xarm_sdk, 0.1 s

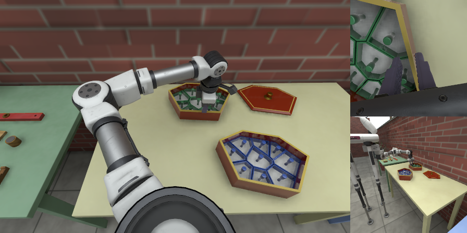R 718 -126 88, 10 -1 -99, -99 6 -10, 22. Base. Head 0 50. Camera 247 0 585, 65 0 -76, 0 -100 0
arm.set_servo_cartesian([717.5, -125.9, 88.4, -174.2, -0.2, -93.6])
arm.set_gripper_position(168)
base.move(0.0, 0.0, 0.0)
head.move(0.0, 49.8)

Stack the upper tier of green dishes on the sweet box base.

arm.set_servo_cartesian([717.5, -125.9, 70.4, -174.2, -0.2, -93.6])
base.move(-0.1, -0.1, 0.0)
